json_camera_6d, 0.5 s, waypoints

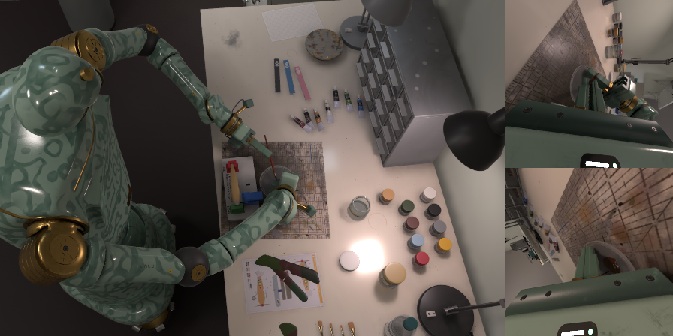R 116 34 1473, 21 -34 92, -23 89 38, 0. L 43 -45 1456, 77 59 24, 19 14 -97, 4. Base. Camera 1354, 3 -44 -90
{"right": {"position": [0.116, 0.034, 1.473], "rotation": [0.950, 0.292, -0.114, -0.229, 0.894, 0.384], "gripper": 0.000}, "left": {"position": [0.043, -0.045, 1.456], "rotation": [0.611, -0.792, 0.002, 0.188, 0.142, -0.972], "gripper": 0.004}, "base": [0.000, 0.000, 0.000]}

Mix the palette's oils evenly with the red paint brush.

{"right": {"position": [0.115, 0.037, 1.480], "rotation": [0.950, 0.292, -0.110, -0.234, 0.899, 0.370], "gripper": 0.000}, "left": {"position": [0.062, -0.042, 1.457], "rotation": [0.615, -0.788, 0.004, 0.191, 0.144, -0.971], "gripper": 0.000}, "base": [0.000, 0.000, 0.000]}
